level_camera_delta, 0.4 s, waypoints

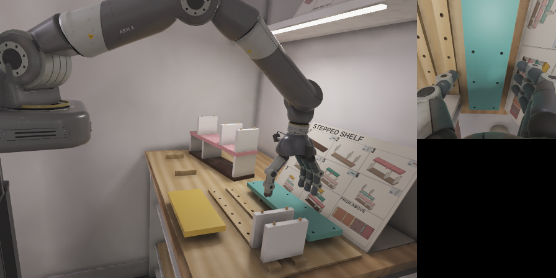R 273 321 719, 1 100 1, 94 -1 34, 124, tips 0 -75 176, 30 72 178, 0 72 178, -30 72 178. Base. Camera 419, 2 25 97, 100 -6 0

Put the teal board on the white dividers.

R501530501500500499498t500503500i500499500m500499500r500498500 B500500500
